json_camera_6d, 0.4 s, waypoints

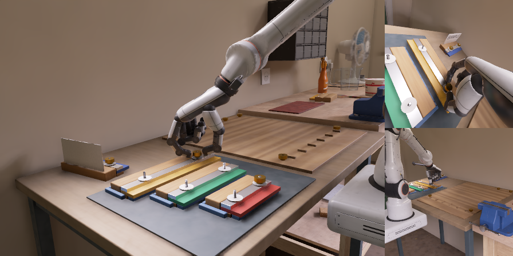R 12 77 873, 5 97 23, -97 -1 23, 12, tips 16 42 154, 35 88 156, 9 63 98, -14 59 88, -30 57 79. Camera 317, -4 -97 -24
{"arm": {"position": [0.012, 0.077, 0.873], "rotation": [-0.226, 0.235, -0.946, -0.973, -0.009, 0.230], "gripper": 0.012, "thumb": [0.016, 0.042, 0.154], "index": [0.035, 0.088, 0.156], "middle": [0.009, 0.063, 0.098], "ring": [-0.014, 0.059, 0.088], "little": [-0.030, 0.057, 0.079]}}

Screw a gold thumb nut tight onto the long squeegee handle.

{"arm": {"position": [0.012, 0.077, 0.873], "rotation": [-0.227, 0.235, -0.945, -0.973, -0.010, 0.231], "gripper": 0.000, "thumb": [0.014, 0.056, 0.153], "index": [0.036, 0.075, 0.155], "middle": [0.009, 0.063, 0.098], "ring": [-0.014, 0.059, 0.087], "little": [-0.030, 0.057, 0.079]}}
